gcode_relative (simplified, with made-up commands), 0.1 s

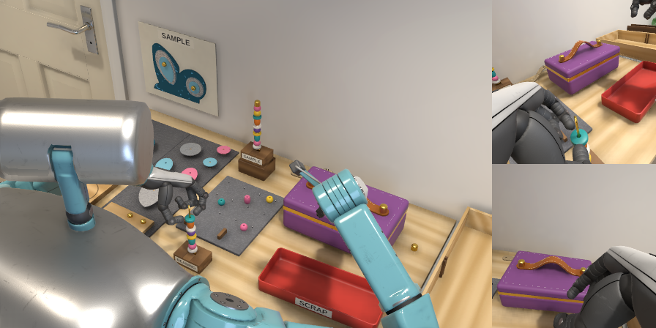R 513 -216 221, 17 47 -87, 94 -34 0, 13, tips 15 27 124, 16 67 126, 6 44 74. L 429 61 124, -19 -50 -85, -94 34 2, 13, tips 18 -27 107, 18 -67 108, 7 -44 69. Base. Camera -341 -551 1026, 68 41 -61, 52 -85 0

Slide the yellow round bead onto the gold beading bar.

T1 G91 G1 X0.0 Y0.0 Z0.0 A0.0 B0.0 C0.0 S13.3
T2 G91 G1 X2.2 Y6.0 Z1.0 A0.0 B0.0 C0.0 S14.1
